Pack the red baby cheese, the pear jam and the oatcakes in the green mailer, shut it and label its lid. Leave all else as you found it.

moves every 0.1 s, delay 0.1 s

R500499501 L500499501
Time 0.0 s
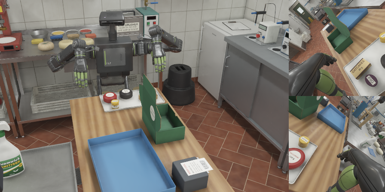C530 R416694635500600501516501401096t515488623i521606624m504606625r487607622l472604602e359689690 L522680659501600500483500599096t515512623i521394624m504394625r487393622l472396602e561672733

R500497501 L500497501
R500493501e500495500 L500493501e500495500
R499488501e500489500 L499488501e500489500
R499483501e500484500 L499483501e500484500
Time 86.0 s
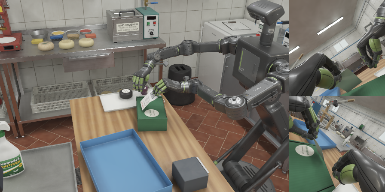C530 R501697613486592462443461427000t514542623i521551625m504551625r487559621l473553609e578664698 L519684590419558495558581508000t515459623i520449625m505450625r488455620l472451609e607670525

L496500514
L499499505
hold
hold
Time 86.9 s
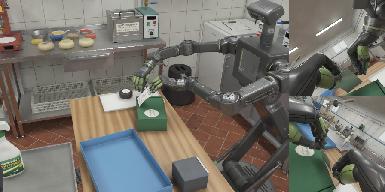C530 R501697613486592462443461427000t514542623i521551625m504551625r487559621l473553609e578664698 L516685598418558497557582507000t515459623i520449625m505450625r488455620l472451609e604670532

L502499498t499487494m500507496
hold
hold
L506507503
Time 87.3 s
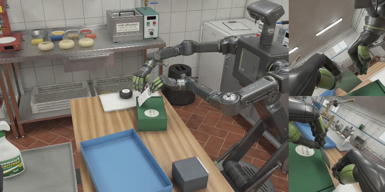C530 R501697613486592462443461427000t514542623i522551626m504551625r487559621l473553609e578664698 L516685598418558497557582507000t515460623i520449625m504450625r488455620l472451609e605670531

R502499498 L511515506
R505503489 L515520505
R510507477e495499491 L516522502e505512500
R513511468 L515523499e505511499
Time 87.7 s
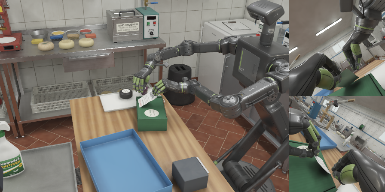C530 R502698610486592462443461427000t514542623i522551626m504551625r487559621l473553609e577664697 L521692600418557497557582507000t515460623i520449625m504450625r488455620l472451609e606675532

R514513466500501501500 L514522499t500490497i500506498m500504498
R513515475 L512521499t500497499i500502499m500502499
R510515487i499497499 L508517500t500501500i500499500m500499500r500499500l500499500
R507515496 L504508500t500503500i500497500m500497500r500496500l500496500
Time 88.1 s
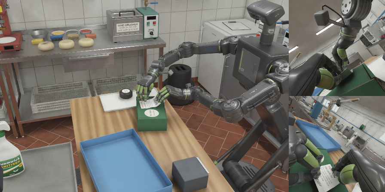C530 R507704598485591463443461428000t514542623i522551626m504551625r487559621l473553609e575665692 L526702600418557497557582507000t515460623i520448625m504450625r488455620l472451609e608680532

R505514499 L502500500t500505500i500495500m500494500r500496500l499495500
R504510499i500498499 L501496500t500510500i500490500m500488500r499483502l499487500
R504508499t502504499i500496498m500499499 L501495499t500511501i501492501r500486501
R503508499t502510496i499491496m500497498r500499500 L502496499t500510501i501494501m500493501r500489501l501490500
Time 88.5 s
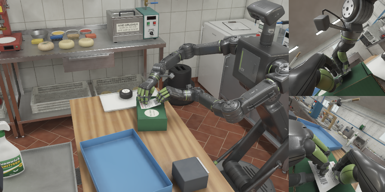C530 R508708597484591462443460428000t514544622i521552626m504552625r487559621l473553609e576667692 L526703600418557497557582507012t515468623i520441625m504441625r487444621l471442609e609681532

R503508499t503516494i499488495m501495497r500498499 L502497499t500507501r500496500l501494500
L502497500t500505501r500498500
Ri498488495 Lt500503500
Lt500501500
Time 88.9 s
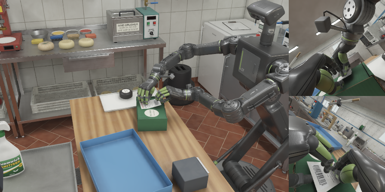C530 R508709597484591462443460428000t514547622i523551626m505552624r487557620l473553609e576667692 L526702600418557497557582507024t515476625i521437626m504437625r487437621l472434609e609681532

hold
L503499500t500498500
R504507500 L507499498t500494500
R506507500 L513499497t500494500e502499494
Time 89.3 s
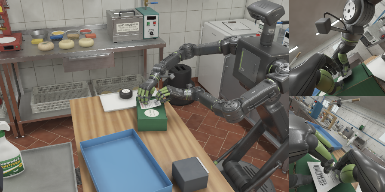C530 R509709597484591462443460428000t513547622i521552626m505552624r487557620l473553609e576667692 L527702600418557497557582507023t515475625i521437626m504437626r488436621l472434609e609681532

R512507500 L516499496
R517507500m500494498 L516497495t500498500
R520506501 L520494488
R521506501 L523491479500500499500t500502500i500497500m500497500r500497500l500497500
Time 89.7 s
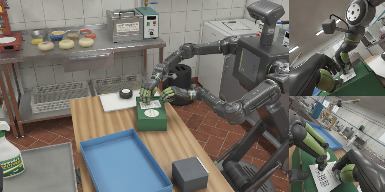C530 R512709597483591462443459428000t513548622i521552626m504554625r487557620l473553609e577667694 L533701598418557497557582507018t515470625i521437626m504437626r488436621l472434609e611681529

R518506500 L518487466501500494500e512486465
R515506500 L509484456501500490500e514475458
R517506500 L500482451500500486500t500501500e516469458
R520506501 L495482451501500484500e517466461
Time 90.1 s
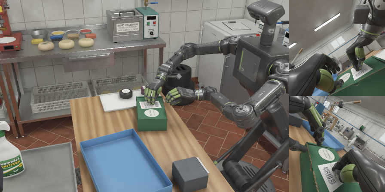C530 R519709598484591462443460428000t513548622i521552626m504553625r487557620l473553609e579668697 L540696582425566497566575508023t515472625i521434626m504434626r488434621l472431609e616676514

R521506502 L493482451501500483500e518464465
R521506502 L493482451501500483500e519464470
R517505501 L493482454501500484500e518467476
R512505501 L494485458501500486500e516471482
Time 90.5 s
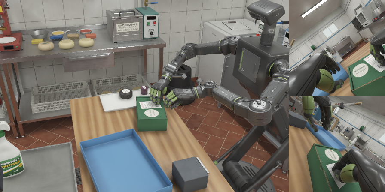C530 R527709598484591462443460428000t513548622i521552626m504553625r487557620l473553609e581670701 L537690560444583498583556508023t515472625i521434626m504434626r488434621l472431609e624661499

R503505500t504510496i499489496m500494498r500500501 L495488467501500489500
R495505500t502500499i500494498m500497499r500502501 L497491478501500492500
R485504501t502497500i501497499m500499500 L499496490
R477505501t502504498i500493497m500498500r500499500 L500498497
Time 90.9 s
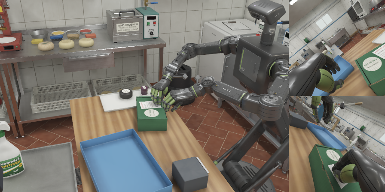C530 R527709597484591462443460428000t514546622i521552626m504551624r487558621l473553609e582670701 L535685548457590499590543509023t515472625i521434626m504434626r488434621l472431609e630651493

R473505501t502512495i499489496m500496499
R472504501t502515494i498488495
R473504501r500498499
R475504501
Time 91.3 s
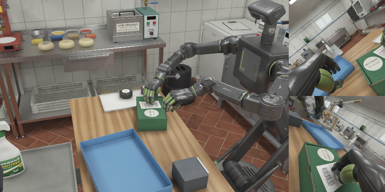C530 R515709597485591462443460428000t514546622i522551626m504549623r487557621l473553609e578667696 L535685548457591499590542509023t515472625i521434626m504434626r488434621l472431609e630650492

R480504501r500499500
R486503501
R493493502e496495496
R500481504t503513495e498487505
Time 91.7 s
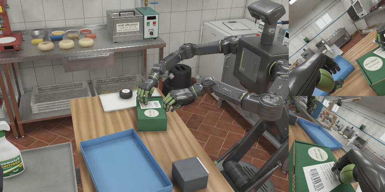C530 R508708597485591462443461428000t514547622i522551626m504550624r487555621l473553609e576667691 L535686548457590499590542509023t515472625i521434626m504434626r488434621l472431609e630650492

R512471515t503505498i499495498m500501500r500502500l499504501
R525469526t502491501i500506499m500508500r500508501l499510501
R532473535t501481502i500514500m500511500r500510500l500510500
R534479538t500481502i500514501m500509500r500509500l499511499
